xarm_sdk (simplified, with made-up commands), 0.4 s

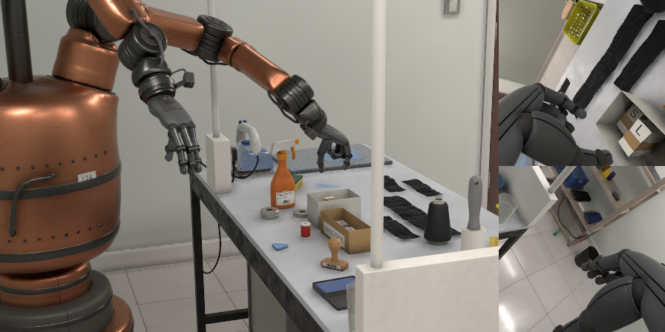R 539 100 303, 0 0 -100, 100 0 0, 81, tips 13 -10 103, 18 89 104, 3 90 105, -11 90 102. L 245 650 140, -16 4 -99, -23 -97 0, 29, tips 12 -10 105, 13 -68 105, 5 -36 62, -8 -34 55. Camera 1776 -522 656, -82 50 -26, 53 85 -3
right.set_servo_cartesian([538.5, 100.1, 302.7, -180.0, 0.0, 89.9])
right.set_gripper_position(850)
right.move_thumb(12.5, -10.3, 103.3)
right.move_index(17.8, 89.0, 104.3)
right.move_middle(3.3, 89.6, 105.3)
right.move_ring(-10.6, 89.9, 102.2)
left.set_servo_cartesian([245.1, 650.4, 139.7, 180.0, 9.6, -13.2])
left.set_gripper_position(310)
left.move_thumb(12.5, -10.3, 104.8)
left.move_index(12.7, -68.1, 105.1)
left.move_middle(5.4, -36.4, 62.1)
left.move_ring(-8.4, -33.9, 55.3)

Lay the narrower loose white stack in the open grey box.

right.set_servo_cartesian([538.5, 100.2, 302.4, -180.0, 0.0, 90.0])
left.set_servo_cartesian([245.2, 650.6, 155.3, 179.8, 9.6, -13.4])
left.set_gripper_position(306)
left.move_thumb(12.6, -10.9, 104.8)
left.move_index(12.7, -68.2, 105.0)
left.move_middle(5.4, -36.4, 61.5)
left.move_ring(-8.4, -33.9, 54.8)
